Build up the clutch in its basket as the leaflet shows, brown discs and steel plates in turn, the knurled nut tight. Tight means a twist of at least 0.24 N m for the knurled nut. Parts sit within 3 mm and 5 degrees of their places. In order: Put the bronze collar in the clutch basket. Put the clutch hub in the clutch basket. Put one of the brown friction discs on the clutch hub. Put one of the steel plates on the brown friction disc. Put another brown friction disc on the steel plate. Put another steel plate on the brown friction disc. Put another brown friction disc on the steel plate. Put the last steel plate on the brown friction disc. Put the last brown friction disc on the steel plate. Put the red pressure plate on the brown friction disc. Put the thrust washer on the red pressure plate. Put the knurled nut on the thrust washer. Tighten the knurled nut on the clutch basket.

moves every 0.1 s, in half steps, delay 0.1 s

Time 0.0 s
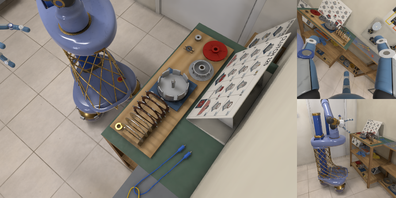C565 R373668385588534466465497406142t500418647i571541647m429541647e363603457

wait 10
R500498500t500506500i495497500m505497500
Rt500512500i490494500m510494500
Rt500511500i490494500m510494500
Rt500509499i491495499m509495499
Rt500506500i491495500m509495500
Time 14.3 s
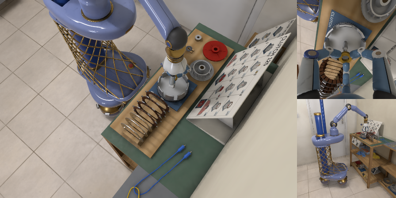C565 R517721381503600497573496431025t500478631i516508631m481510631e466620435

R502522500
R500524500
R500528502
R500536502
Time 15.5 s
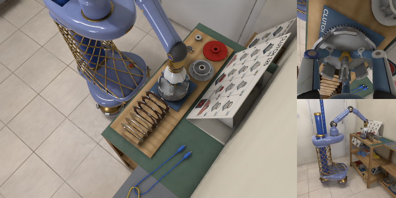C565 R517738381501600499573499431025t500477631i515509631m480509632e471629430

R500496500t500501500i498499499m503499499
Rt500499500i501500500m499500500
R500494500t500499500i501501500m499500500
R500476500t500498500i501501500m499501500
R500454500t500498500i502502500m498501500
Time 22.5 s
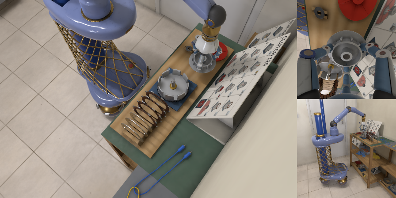C565 R547719403500600500561500421071t500457646i538522646m463522646e482628444

R422488445
R421496443
R420498445
R426498448
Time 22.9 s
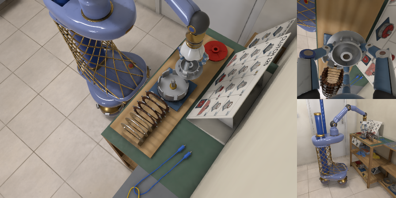C565 R530715391500600500561500421071t500456646i538522646m463522646e473622440

R443498460
R461498473
R478500487
hold
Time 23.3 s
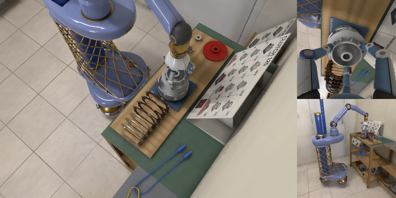C565 R517715382500600500561500421071t500456646i538522646m463522646e467620437

R500498500
hold
hold
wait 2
R500508498
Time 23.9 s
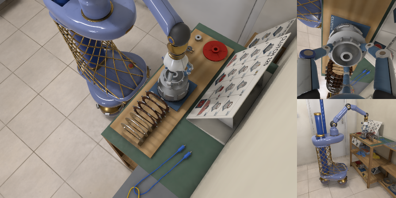C565 R516715381500600500561500420071t500456646i538522646m463522646e467620436

R500518498
R500522498
R498522500
R500530500
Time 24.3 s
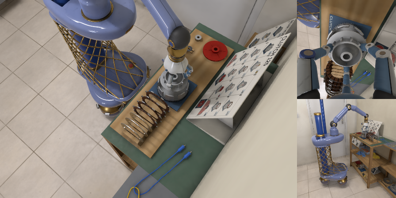C565 R516719381500600500561500420071t500456646i538522646m463522646e468621435

R500538500
R500542500
R500542500500498498500
R500536500
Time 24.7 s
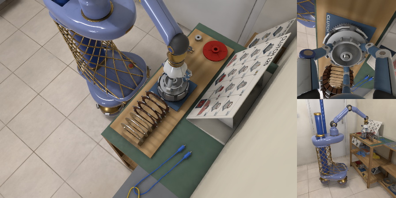C565 R516728381500600500561500421071t500456646i538521646m462521646e470624433

R500526500
R500514500
R500504500
hold
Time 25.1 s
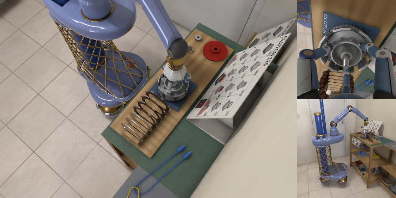C565 R516733381500600500561500421071t500456646i538521646m463521646e471626432

hold
Rt500510498i487492497m513492497
R500500500t500501500i500500501m501500500
Rt500499500i501501500m499501500
R500496500t500499500i501501500m499501500
R500480498t500499500i501501500m498501500
R500464498t500498500i502501500m498501500
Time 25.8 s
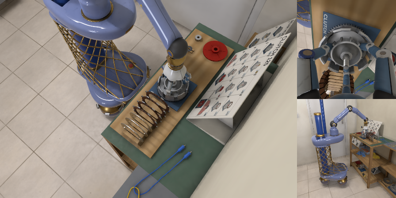C565 R516733381500600500561500421076t500454646i540522647m461522646e471626432

R500452502t500497500i503502500m497502500
R500446500
R500456500
R500468500
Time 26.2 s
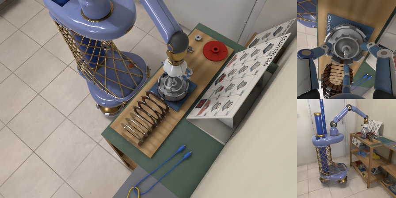C565 R516721381501600500561500421082t500451646i542524646m458524646e468622435

R500484500
hold
hold
hold
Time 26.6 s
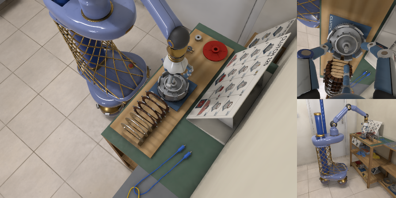C565 R516719381500600500561500421083t500450646i543524646m458524646e467621435

R498496502491512494500t500506500i495497500m505497500
R494492501483524484500t500511500i490495500m510494500
R491488502479534475500t500512500i489494500m510494500
R489486502476540470500t500512500i490494500m510494500
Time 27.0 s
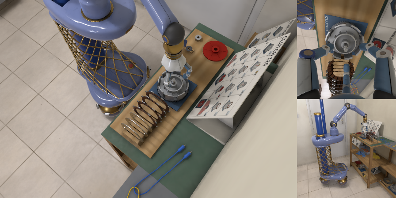C565 R516718381508599491550488414069t500458646i537521647m463521647e465617438

R491484502477542466500t500511500i490494500m510494500
R489484502478542462500t500511500i490494500m510494500
R491486502481540459500t500511500i490494500m510494500
R491486502481538457500t500511500i489494500m510494500
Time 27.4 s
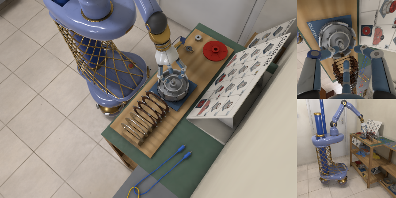C565 R514714380528591469514464408042t500472646i525514647m475514647e458608448

R491488502484536455500t500502499i495498498m504498498
R490490500486536452500t500513494i482490491m518490491
R488488497489534450500t500503500i497498500m503498500
R486486497491530449500t500501502m500500502e451502464
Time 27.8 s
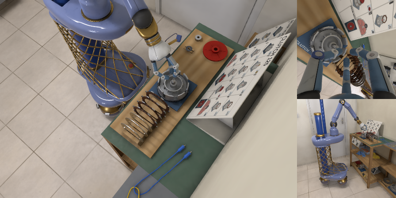C565 R512711380545573449473456414014t500483643i512507643m488507643e448604450

R467492492499528449500t500498503m496503504
R446500486509524451500t500507497i490494495m510495495
R425508477519516461500t500501501i501500501m500500501
R414514472526508475500t500505498i493496497m506496497
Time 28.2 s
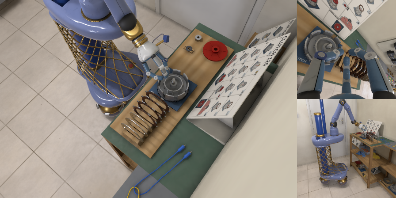C565 R501710376557556440441478422008t500486644i509505644m491506643e432605440

R410518471530504484500t500496502i506504503m494503503
R419520469527502490500
R451524470520500494500
R485524474511500496500
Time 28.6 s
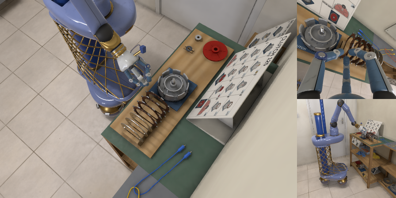C565 R485714371561561450438498421018t500483646i514508646m486508646e413609434

R499516485
R499506496
hold
hold
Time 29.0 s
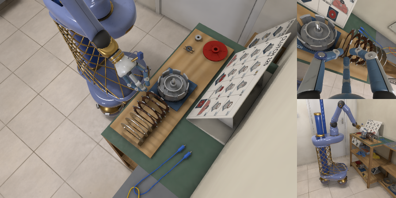C565 R485716369562562451438500422019t500482646i515509646m485508646e412611431

hold
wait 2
R511508488
R521518480500500502500
R521522480
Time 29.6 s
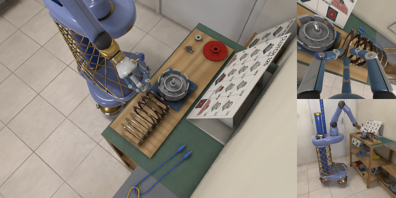C565 R488718367562562451438500421019t500482646i515509646m485508646e414613428

R518516484
R510510492
hold
hold
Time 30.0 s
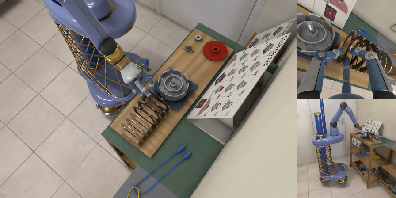C565 R490721364561562451438499421019t500482646i515509646m485508646e416615425

hold
Rt500508500i492495500m510495499
Rt500517496i489493498m511494498
hold
Rt500513495i493496497m507495497
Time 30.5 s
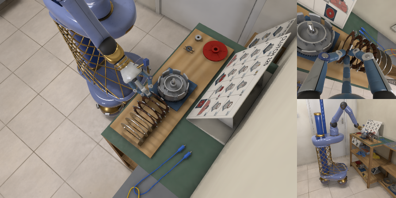C565 R490721364561562451438499422004t500491646i509506647m492506646e416615425

Rt500518491i491492494m509491495
Rt500519489i488488491m511487492
Ri486484488m512484490
Ri487482487m512481488
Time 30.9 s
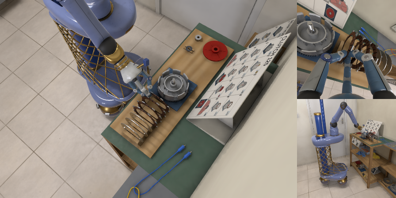C565 R490721364561562451438499422001t500493646i507507646m494507646e416615425

Rt500518489i488480487m512479487
Ri489479486m511478486
hold
hold
